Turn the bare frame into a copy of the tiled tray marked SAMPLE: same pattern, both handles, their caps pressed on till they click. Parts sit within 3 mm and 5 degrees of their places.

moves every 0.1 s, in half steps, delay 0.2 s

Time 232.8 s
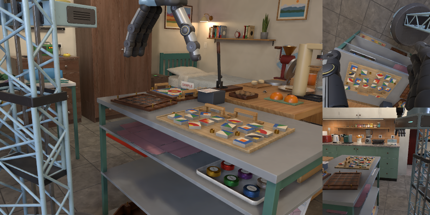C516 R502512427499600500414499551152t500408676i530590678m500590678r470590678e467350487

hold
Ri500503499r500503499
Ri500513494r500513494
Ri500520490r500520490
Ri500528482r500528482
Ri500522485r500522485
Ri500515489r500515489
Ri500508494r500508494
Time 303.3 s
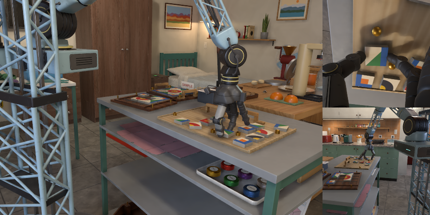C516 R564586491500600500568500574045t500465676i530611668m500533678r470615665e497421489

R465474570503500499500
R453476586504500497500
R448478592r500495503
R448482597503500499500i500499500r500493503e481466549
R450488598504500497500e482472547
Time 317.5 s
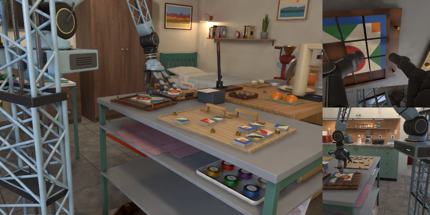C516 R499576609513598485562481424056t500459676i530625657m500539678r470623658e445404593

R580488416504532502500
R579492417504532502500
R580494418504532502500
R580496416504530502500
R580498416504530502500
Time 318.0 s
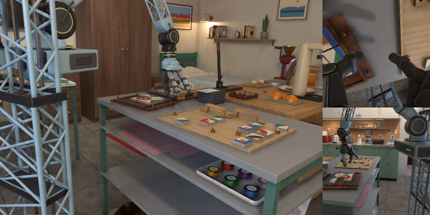C516 R520573586506599486537485409056t500459676i530624657m500539678r470623659e462403578

R578500415504532502500
R580502416504532500500e557516444
R580502416503530499500e555518444
R580504416503530499500
R579504417504532500500
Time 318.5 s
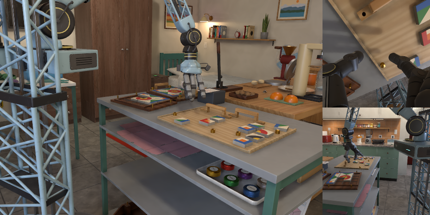C516 R542573563501599488509488401056t500459676i530624657m500539678r470623659e478407563

R579504417505532498500
R578506415504532497500
R580508416504530497500
R579508417503530499500
R578508415505532498500e547540446
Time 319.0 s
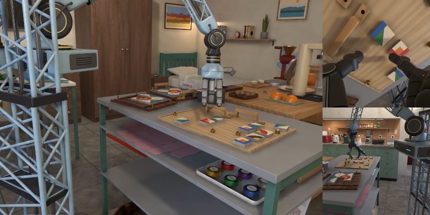C516 R563575540499600492480492402056t500459676i530624657m500539678r470623659e491415550

R577510416505532498500e545542442
R578512415504530497500e545546447
R579512417504530497500e543550450
R579512417505532496500e541554449
R578514415503532495500e538558450
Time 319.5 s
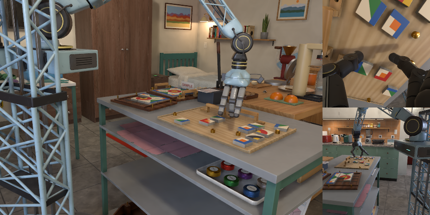C516 R584578517497600497452496412056t500459676i530624657m500539678r470623659e504428536

R572512421502528496500
R565512430502526496500
R550510445502520496500
R533508463502514496500
R517504482
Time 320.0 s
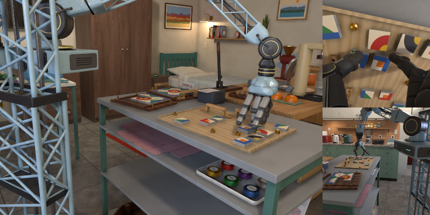C516 R602581498499600500431499428056t500459676i530624657m500539678r470623659e513443524

R506502494499502497500
R500500500
hold
hold
hold
